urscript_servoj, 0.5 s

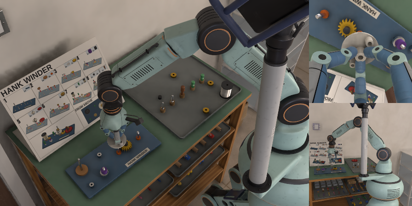R joints -51 35 88 -8 52 -36, 329 435 120, -1 0 -100, -5 100 0, 12, tips 0 -14 146, 12 7 146, -12 7 146. Torso joints 252. Base. Camera -310 821 1162, 49 -43 -76, -66 -75 0
servoj([-0.8977, 0.6044, 1.5377, -0.1455, 0.9100, -0.6356])
rq_move(233)
set_thumb([0.000, -0.014, 0.146])
set_index([0.012, 0.007, 0.146])
set_middle([-0.012, 0.007, 0.146])
set_torso([0.252])
set_base([0.000, 0.000, 0.0000])

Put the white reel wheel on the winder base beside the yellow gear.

servoj([-0.8891, 0.6601, 1.5560, -0.1539, 0.8350, -0.6300])
rq_move(255)
set_thumb([0.000, -0.005, 0.142])
set_index([-0.003, -0.001, 0.137])
set_middle([0.003, 0.002, 0.138])
